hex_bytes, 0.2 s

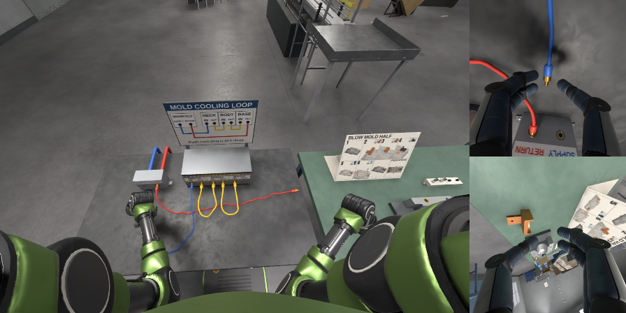R 551 767 206, 56 74 37, -16 -34 93, 30, tips 0 -24 145, 12 23 147, -12 23 147. L -450 916 268, 2 100 10, -99 3 -14, 29, tips 0 24 145, 12 -23 146, -12 -23 147. Base. Camera 977, 0 82 57, 100 0 0

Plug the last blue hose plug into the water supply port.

800800800800800800C3780080080080080080080080080080680380880C80580FC43800800800800800800800800800800800800
